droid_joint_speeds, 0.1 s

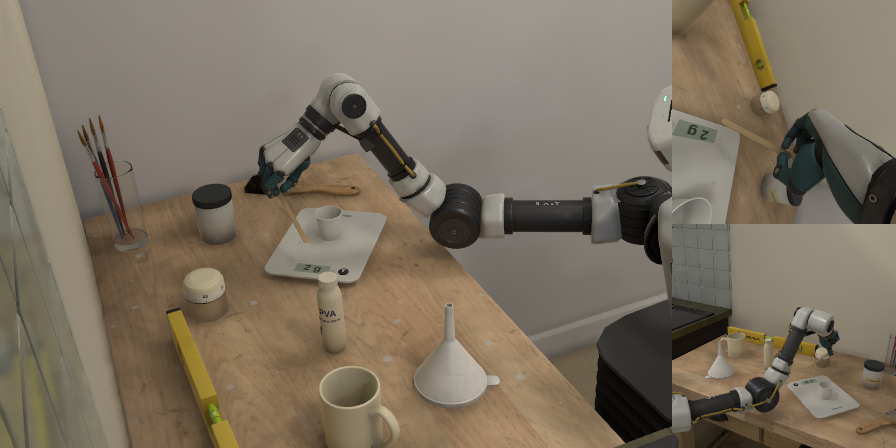R joints 94 35 69 31 -100 -47, 660 -518 156, 30 -34 -89, 88 46 12, 0, tips 18 34 107, 19 55 109, 6 44 68, -10 42 60, -22 41 54. Torso joints 134. Camera 1012 818 920, -28 -81 -52, -92 37 -8

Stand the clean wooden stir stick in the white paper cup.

[-0.29, 0.58, 0.51, 0.66, 0.00, -0.24, 1.00, 0.000, 0.000, 0.000, 0.000, 0.000, 0.000, 0.000, 0.000, 0.000, 0.000, 0.000, 0.000, 0.000, 0.000, 0.000, 0.000]
